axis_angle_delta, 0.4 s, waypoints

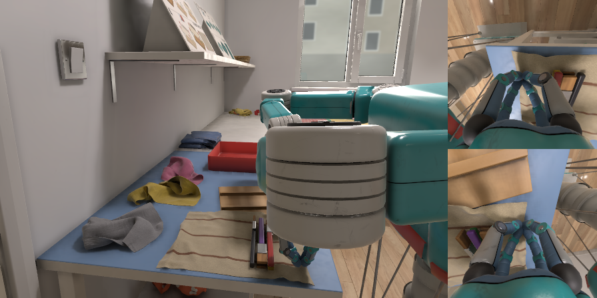R 320 -63 28, -16 2 -99, -66 74 12, 5, tips 0 -9 124, 8 0 124, 0 9 124, -7 0 124. L 327 111 28, -18 1 -98, 74 67 -12, 5, tips 0 9 124, 8 0 124, 0 -9 124, -8 0 124. Base. Camera 405 646 371, 12 -96 -24, -99 -13 0

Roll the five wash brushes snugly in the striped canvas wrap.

right position: 0.0 -0.3 0.1; rotation: -0.12 -0.99 0.00 2.4; gripper: 1.3; thumb: 0.0 -0.5 -0.1; index: 0.7 0.0 -0.1; middle: 0.0 0.5 -0.1; ring: -0.7 0.0 -0.1
left position: 0.0 0.3 0.0; rotation: -0.12 -0.99 0.07 2.5; gripper: 1.3; thumb: 0.0 0.4 0.0; index: 0.6 0.0 -0.1; middle: 0.0 -0.5 -0.1; ring: -0.6 0.0 -0.1
base: 0.0 0.0 0.0
